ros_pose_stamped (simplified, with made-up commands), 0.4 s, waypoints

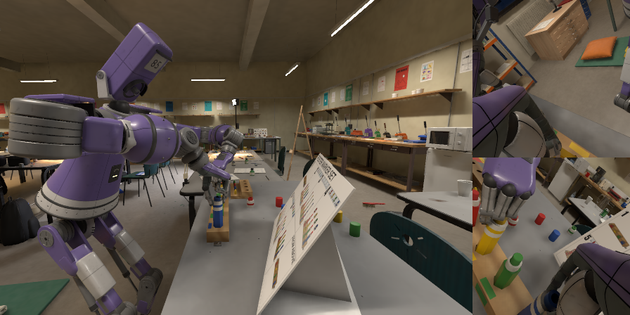R 475 -83 942, 0 0 -100, 79 61 0, 14, tips 14 27 124, 17 67 125, 7 45 63, -10 43 56. L 433 79 941, -2 0 -100, 31 95 -1, 0, tips 18 -45 121, 18 -52 123, 6 -45 62, -10 -43 55. Base. Camera 649 -716 1181, -17 97 -15, 99 17 -1
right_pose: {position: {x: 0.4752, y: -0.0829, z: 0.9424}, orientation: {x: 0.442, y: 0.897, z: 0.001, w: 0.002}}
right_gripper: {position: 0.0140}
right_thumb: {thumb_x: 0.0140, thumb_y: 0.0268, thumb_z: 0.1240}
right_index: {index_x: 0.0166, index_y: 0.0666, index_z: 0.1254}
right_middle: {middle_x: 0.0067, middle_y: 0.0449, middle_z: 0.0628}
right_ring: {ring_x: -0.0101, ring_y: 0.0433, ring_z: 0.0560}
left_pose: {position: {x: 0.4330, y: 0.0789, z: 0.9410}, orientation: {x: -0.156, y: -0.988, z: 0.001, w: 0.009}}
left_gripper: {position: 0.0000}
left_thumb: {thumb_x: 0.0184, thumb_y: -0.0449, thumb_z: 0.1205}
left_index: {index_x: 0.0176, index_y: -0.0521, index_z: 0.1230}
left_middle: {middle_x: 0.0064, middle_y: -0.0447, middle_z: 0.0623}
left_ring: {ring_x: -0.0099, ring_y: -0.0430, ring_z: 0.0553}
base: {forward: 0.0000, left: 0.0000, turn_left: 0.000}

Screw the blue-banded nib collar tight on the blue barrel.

right_pose: {position: {x: 0.4763, y: -0.0832, z: 0.9423}, orientation: {x: 0.445, y: 0.896, z: 0.001, w: 0.002}}
right_gripper: {position: 0.0005}
right_thumb: {thumb_x: 0.0246, thumb_y: 0.0552, thumb_z: 0.1130}
right_index: {index_x: 0.0199, index_y: 0.0383, index_z: 0.1142}
right_middle: {middle_x: 0.0068, middle_y: 0.0450, middle_z: 0.0628}
right_ring: {ring_x: -0.0101, ring_y: 0.0434, ring_z: 0.0560}
left_pose: {position: {x: 0.4430, y: 0.0733, z: 0.9416}, orientation: {x: -0.124, y: -0.992, z: 0.004, w: -0.002}}
left_gripper: {position: 0.0001}
left_thumb: {thumb_x: 0.0161, thumb_y: -0.0319, thumb_z: 0.1212}
left_index: {index_x: 0.0166, index_y: -0.0611, index_z: 0.1242}
left_middle: {middle_x: 0.0064, middle_y: -0.0442, middle_z: 0.0668}
left_ring: {ring_x: -0.0099, ring_y: -0.0410, ring_z: 0.0619}
base: {forward: -0.0002, left: 0.0001, turn_left: 0.000}
